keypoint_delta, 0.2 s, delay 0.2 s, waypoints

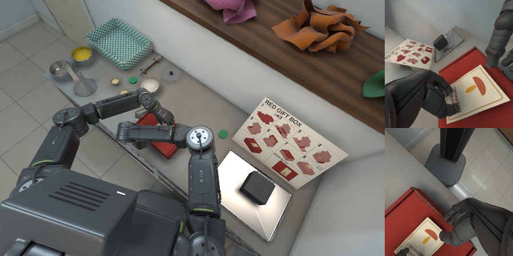R -138 856 317, 47 64 61, -38 77 -51, 22, tips 12 22 104, 20 57 105, 5 57 106, -8 34 56, -18 33 50. L -68 880 405, 1 100 0, -91 1 41, 25, tips 13 -21 104, 17 -59 105, 4 -58 105, -10 -59 102, -23 -61 92. Base. Camera 967, 8 91 41, 100 -8 0

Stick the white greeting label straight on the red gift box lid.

R500498496502497502498503498t500496500i500504500m500504499r500500499l500500500 L499504500493500503504501498t498504501i500499501m500498501r500499500l500500500 B500499501
